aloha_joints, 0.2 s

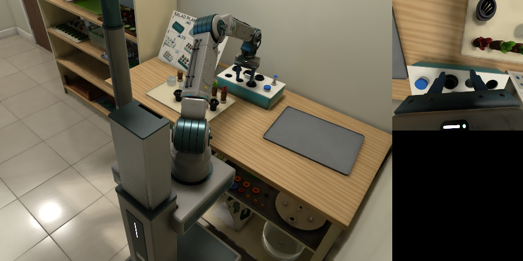R joints -34 48 -32 75 26 64 -14, 651 167 131, -1 0 -100, -23 97 0, 59. Torso joints 517. Base. Camera -504 -473 906, 59 47 -66, 65 -76 4
[-0.595, 0.838, -0.557, 1.313, 0.451, 1.122, -0.240, 0.53, 0.517, 0.000, 0.000, 0.000]

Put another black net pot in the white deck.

[-0.700, 0.733, -0.569, 1.521, 0.435, 1.025, -0.206, 0.53, 0.516, 0.000, 0.000, 0.000]
